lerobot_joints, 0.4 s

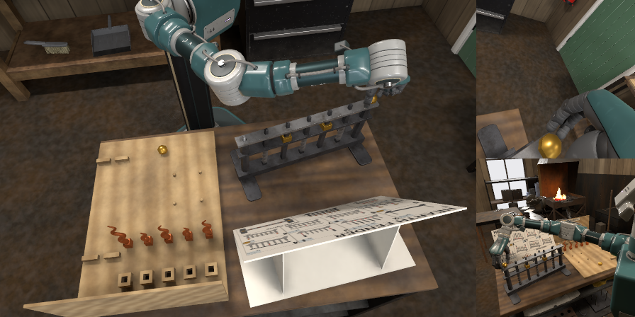R joints 94 11 -72 49 111 -85 -54, 635 61 199, 0 0 -100, -8 100 0, 34, tips 15 22 124, 24 71 125, 6 71 125, -10 40 66, -22 40 59. Torso joints 563. Base. Camera 799 -569 823, -39 36 -85, 72 70 -4
{"j1.pos": 93.6, "j2.pos": 10.9, "j3.pos": -72.5, "j4.pos": 48.8, "j5.pos": 111.2, "j6.pos": -84.6, "j7.pos": -54.5, "grip.pos": 35, "thumb_x.pos": 14.8, "thumb_y.pos": 22.1, "thumb_z.pos": 124.1, "index_x.pos": 24.1, "index_y.pos": 70.7, "index_z.pos": 125.3, "middle_x.pos": 5.8, "middle_y.pos": 70.9, "middle_z.pos": 125.1, "ring_x.pos": -10.0, "ring_y.pos": 39.8, "ring_z.pos": 66.2, "little_x.pos": -21.6, "little_y.pos": 39.6, "little_z.pos": 59.2, "t1.pos": 563.2, "forward.pos": 0.0, "left.pos": 0.0, "turn_left.pos": 0.0}

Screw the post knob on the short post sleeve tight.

{"j1.pos": 93.5, "j2.pos": 11.0, "j3.pos": -72.6, "j4.pos": 49.1, "j5.pos": 111.1, "j6.pos": -84.4, "j7.pos": -54.3, "grip.pos": 35, "thumb_x.pos": 14.9, "thumb_y.pos": 22.0, "thumb_z.pos": 124.1, "index_x.pos": 24.1, "index_y.pos": 70.5, "index_z.pos": 125.2, "middle_x.pos": 5.8, "middle_y.pos": 70.1, "middle_z.pos": 125.1, "ring_x.pos": -9.8, "ring_y.pos": 39.9, "ring_z.pos": 65.5, "little_x.pos": -21.6, "little_y.pos": 39.6, "little_z.pos": 58.7, "t1.pos": 563.2, "forward.pos": 0.0, "left.pos": 0.0, "turn_left.pos": 0.0}
